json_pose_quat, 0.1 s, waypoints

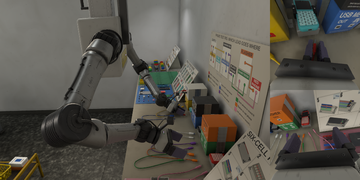R 333 -360 178, 90 0 -44, 0 -100 0, 94. L 443 196 22, 84 -33 -44, -36 -93 0, 16. Base. Camera 218 -995 681, -8 93 -37, 100 6 -6
{"right": {"position": [0.333, -0.360, 0.178], "rotation": [0.001, -0.847, 0.001, -0.531], "gripper": 0.094}, "left": {"position": [0.443, 0.196, 0.022], "rotation": [0.098, 0.833, -0.157, 0.521], "gripper": 0.016}, "base": [0.000, 0.000, 0.000]}

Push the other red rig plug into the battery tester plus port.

{"right": {"position": [0.334, -0.360, 0.178], "rotation": [0.003, -0.849, 0.007, -0.529]}, "left": {"rotation": [0.098, 0.834, -0.156, 0.521], "gripper": 0.000}}
